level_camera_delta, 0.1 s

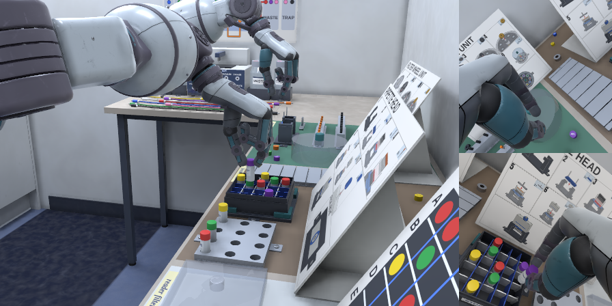R 42 284 869, 5 100 -2, 95 -6 -30, 2, tips 21 43 153, 24 75 154, 9 56 79. L 135 206 1245, -1 100 0, -87 -1 49, 1, tips 21 -42 153, 24 -73 155, 9 -55 93. Camera 407, 0 30 95, 100 0 0

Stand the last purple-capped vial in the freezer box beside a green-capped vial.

R500507521500500500498t501513496i502487496m500500500 L500500499500500500499t500500500i500500500m500500500
